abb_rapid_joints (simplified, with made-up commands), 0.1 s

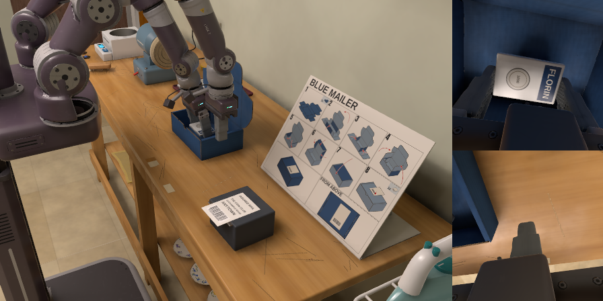R joints 3 36 15 105 -1 23 -3, 445 -208 116, 1 0 -100, 2 -100 0, 0. L joints -31 41 35 77 -19 18 50, 466 -25 50, 19 1 -98, 2 -100 0, 81. Torso joints 750. Base. Camera -54 -1175 724, 40 76 -52, 88 -47 0
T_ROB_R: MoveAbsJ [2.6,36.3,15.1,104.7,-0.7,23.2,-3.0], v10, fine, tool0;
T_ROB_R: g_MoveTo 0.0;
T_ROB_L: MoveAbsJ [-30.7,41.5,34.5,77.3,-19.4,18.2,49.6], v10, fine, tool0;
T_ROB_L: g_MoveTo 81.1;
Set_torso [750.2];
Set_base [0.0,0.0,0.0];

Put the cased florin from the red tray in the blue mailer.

T_ROB_R: MoveAbsJ [2.6,35.7,16.2,104.1,-0.7,23.3,-3.0], v50, fine, tool0;
T_ROB_L: MoveAbsJ [-30.6,47.3,32.3,76.8,-23.4,14.8,53.7], v300, fine, tool0;
T_ROB_L: g_MoveTo 73.2;
Set_base [-0.1,0.0,0.0];
